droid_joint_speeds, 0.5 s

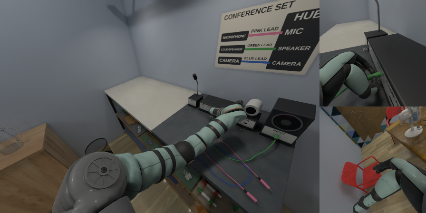R joints 143 17 25 144 -72 -126 45, 149 -401 454, 91 -30 -29, -39 -83 -39, 81, tips 13 -10 103, 18 89 104, 3 90 105. L joints 63 9 -2 58 -2 -105 151, 722 271 34, 62 7 -78, 10 -99 -1, 1, tips 13 -29 90, 15 -47 92, 6 -38 52. Torso joints 185. Base. Head 49 27. Camera 158 70 502, 48 67 -56, 74 -65 -15

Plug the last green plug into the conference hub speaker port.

[0.02, 0.01, -0.01, -0.01, -0.01, 0.00, -0.01, 0.00, 0.000, 0.000, 0.000, 0.000, 0.000, 0.000, 0.000, 0.000, 0.000, -0.04, -0.01, 0.01, 0.09, 0.00, -0.04, -0.02, 1.00, 0.000, 0.000, 0.000, 0.000, 0.000, 0.000, 0.000, 0.000, 0.000, 0.000, 0.001, 0.000, -0.001, 0.00, 0.00]
